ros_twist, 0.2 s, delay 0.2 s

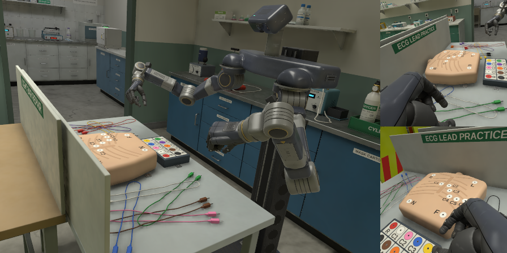R 481 -356 199, -33 63 -71, 89 46 0, 11, tips 15 29 124, 15 65 125, 6 44 74, -10 40 66, -22 39 59. L 415 323 258, -19 -50 -85, -75 63 -21, 11, tips 15 -28 124, 15 -65 125, 6 -44 74, -10 -40 66, -21 -39 60. Base. Camera 832 1019 590, -39 -86 -33, -92 38 10

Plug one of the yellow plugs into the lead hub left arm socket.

right_twist: {linear: {x: 0.000, y: 0.000, z: 0.000}, angular: {x: 0.00, y: 0.00, z: 0.00}}
right_gripper: {position: 0.011}
right_thumb: {thumb_x: 0.000, thumb_y: 0.000, thumb_z: 0.000}
right_index: {index_x: 0.000, index_y: 0.000, index_z: 0.000}
right_middle: {middle_x: 0.000, middle_y: 0.000, middle_z: 0.000}
right_ring: {ring_x: 0.000, ring_y: 0.000, ring_z: 0.000}
right_little: {little_x: 0.000, little_y: 0.000, little_z: 0.000}
left_twist: {linear: {x: 0.000, y: 0.000, z: 0.000}, angular: {x: 0.00, y: 0.00, z: 0.00}}
left_gripper: {position: 0.011}
left_thumb: {thumb_x: 0.000, thumb_y: 0.000, thumb_z: 0.000}
left_index: {index_x: 0.000, index_y: 0.000, index_z: 0.000}
left_middle: {middle_x: 0.000, middle_y: 0.000, middle_z: 0.000}
left_ring: {ring_x: 0.000, ring_y: 0.000, ring_z: 0.000}
left_little: {little_x: 0.000, little_y: 0.000, little_z: 0.000}
cmd_vel: {linear: {x: 0.046, y: 0.021}, angular: {z: -0.07}}
